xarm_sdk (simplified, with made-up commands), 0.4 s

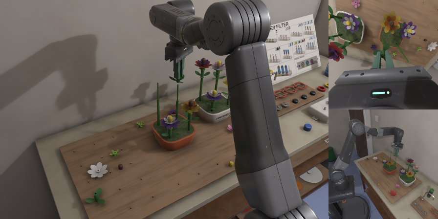R 662 82 280, 0 0 -100, -69 73 0, 12. Base. Camera -200 301 794, 78 -15 -60, -19 -98 0
arm.set_servo_cartesian([662.2, 82.2, 280.3, -179.9, -0.1, -136.6])
arm.set_gripper_position(90)
base.move(0.0, 0.0, 0.0)

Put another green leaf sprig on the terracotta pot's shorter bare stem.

arm.set_servo_cartesian([664.4, 81.6, 270.6, -179.9, 4.2, -136.6])
arm.set_gripper_position(73)
base.move(-0.2, 0.0, 0.0)
